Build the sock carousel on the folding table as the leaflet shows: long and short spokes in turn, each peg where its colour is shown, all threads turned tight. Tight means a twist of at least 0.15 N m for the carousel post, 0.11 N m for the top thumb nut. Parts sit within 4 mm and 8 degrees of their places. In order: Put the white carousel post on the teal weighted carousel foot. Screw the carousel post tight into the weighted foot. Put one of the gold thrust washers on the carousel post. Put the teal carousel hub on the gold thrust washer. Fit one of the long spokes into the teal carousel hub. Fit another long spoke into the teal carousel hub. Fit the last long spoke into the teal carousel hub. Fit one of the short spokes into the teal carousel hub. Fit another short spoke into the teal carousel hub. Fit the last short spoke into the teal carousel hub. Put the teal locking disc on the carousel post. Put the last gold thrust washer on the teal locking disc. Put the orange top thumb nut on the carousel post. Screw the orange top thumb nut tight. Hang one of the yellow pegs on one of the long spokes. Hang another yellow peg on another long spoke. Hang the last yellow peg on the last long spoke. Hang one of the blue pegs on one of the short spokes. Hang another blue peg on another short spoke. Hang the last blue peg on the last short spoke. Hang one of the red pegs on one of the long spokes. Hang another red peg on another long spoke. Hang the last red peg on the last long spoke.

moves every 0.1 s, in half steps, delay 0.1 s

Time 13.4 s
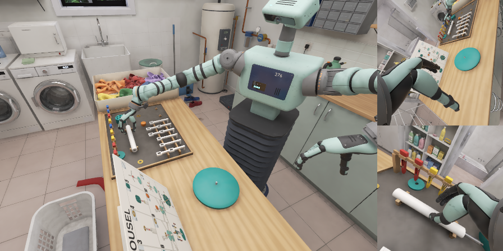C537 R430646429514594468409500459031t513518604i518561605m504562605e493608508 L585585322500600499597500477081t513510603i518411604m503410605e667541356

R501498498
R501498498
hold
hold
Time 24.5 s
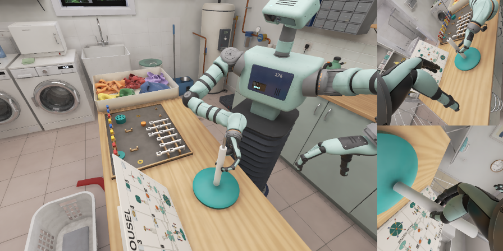C537 R535629360423536448556501417019t513523604i519554605m504554605e508613457 L585585321500600499597500478081t513510603i518411604m503410605e667541356

R504502504
R504506504502500501500
R504508504
R503496504500500500500
Rt508525491
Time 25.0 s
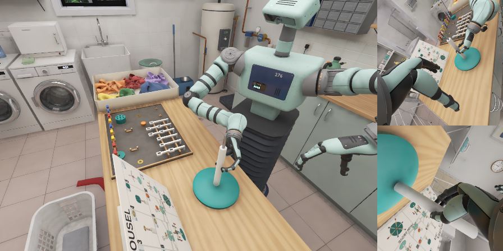C537 R535629360422536448556501417019t511523604i519554605m504554605e508613457 L585585322500600499597500478081t513510603i518411604m503410605e667541356

hold
hold
hold
hold
R504500504501500498500
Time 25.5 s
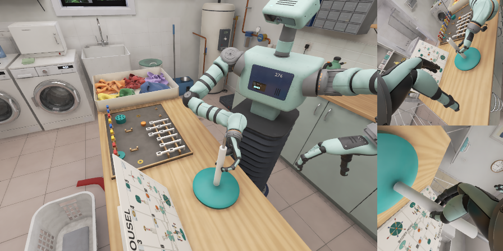C537 R535629360423536448556501417019t513523604i519554605m504554605e508613457 L585585321500600499597500478081t513510603i518411604m503410605e667541356

R506502505
R506506505
R506508505
R503496504
R503494504t509525490
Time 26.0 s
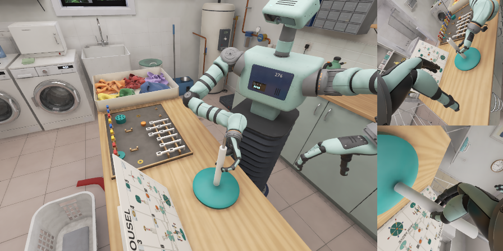C537 R535629360423537448556501417019t512523604i519554605m504554605e508613457 L585585322500600499597500478081t513510603i518411604m503410605e667541356

hold
hold
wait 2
R506500505
R506504505
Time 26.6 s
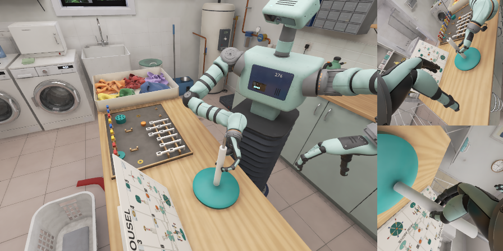C537 R535629360423537448556501417019t513523604i519554605m504554605e508613457 L585585321500600499597500478081t513510603i518411604m503410605e667541356

R507506504
R501496503500500500500
hold
hold
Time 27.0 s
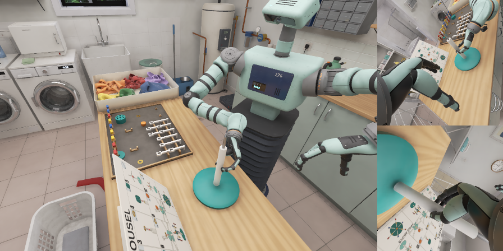C537 R535629360423537448556501417019t513523604i519554605m504554605e508613457 L585585322500600499597500478081t513510603i518411604m503410605e667541356

hold
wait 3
R503502504
R503504504
R503508504
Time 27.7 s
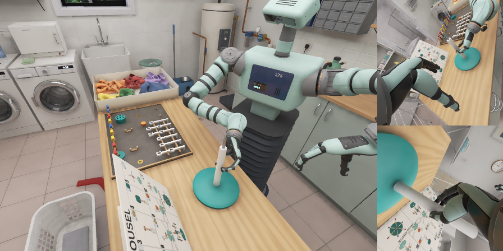C537 R535629360422536448556501417019t513523604i519554605m504554605e508613457 L585585322500600499597500478081t513510603i518411604m503410605e667541356

R501496503500500500500
hold
hold
hold
